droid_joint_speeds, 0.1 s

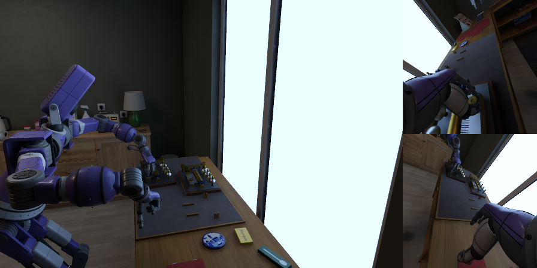R joints 115 82 -88 83 122 -71 -63, 471 -430 205, 0 0 -100, 54 84 0, 47, tips 15 4 124, 15 89 126, 7 43 74, -10 40 66. L joints 111 65 -105 94 114 -40 -47, 510 250 82, 0 0 -100, -49 87 0, 16, tips 27 -28 124, 30 -61 126, 4 -56 124, -10 -41 57. Torso joints 420. Base. Camera 453 -1262 748, 25 93 -27, 97 -26 0

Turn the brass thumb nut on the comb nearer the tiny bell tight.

[0.00, 0.00, 0.00, 0.00, 0.00, 0.00, 0.00, 0.51, 0.000, 0.000, 0.000, 0.000, 0.000, 0.000, 0.000, 0.000, 0.000, 0.000, 0.000, 0.000, 0.04, 0.05, -0.07, 0.14, -0.23, 0.19, 0.36, 0.75, -0.024, 0.037, 0.000, -0.006, -0.046, -0.002, 0.001, -0.059, -0.001, 0.000, 0.000, 0.000, 0.000, 0.000, 0.000, 0.00]
